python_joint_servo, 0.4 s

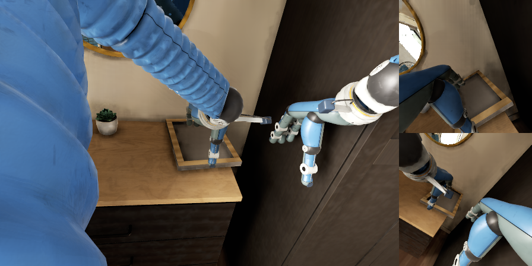R joints 150 -9 16 118 63 12 -48, 649 -105 190, 0 0 -100, 100 0 0, 154, tips 26 -17 196, 37 167 199, 7 168 200, -22 168 194. L joints 113 19 45 96 45 47 -68, 830 98 113, 23 -5 -97, -97 -5 -23, 154, tips 26 17 196, 37 -167 198, 7 -168 200, -22 -169 194. Torso joints 316. Camera 178 286 568, 82 -20 -54, -15 -98 13
right.servo_j([2.615, -0.164, 0.275, 2.063, 1.101, 0.217, -0.837])
right.gripper.move(0.154)
right.move_thumb(0.026, -0.017, 0.196)
right.move_index(0.037, 0.167, 0.199)
right.move_middle(0.007, 0.168, 0.200)
right.move_ring(-0.022, 0.168, 0.194)
left.servo_j([1.975, 0.323, 0.777, 1.684, 0.784, 0.817, -1.185])
left.gripper.move(0.154)
left.move_thumb(0.026, 0.017, 0.196)
left.move_index(0.037, -0.167, 0.198)
left.move_middle(0.007, -0.168, 0.200)
left.move_ring(-0.022, -0.169, 0.194)
torso.move(0.316)

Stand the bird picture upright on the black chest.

right.servo_j([2.614, -0.163, 0.274, 2.062, 1.101, 0.215, -0.838])
left.servo_j([1.854, 0.317, 0.942, 1.649, 0.991, 0.969, -1.390])
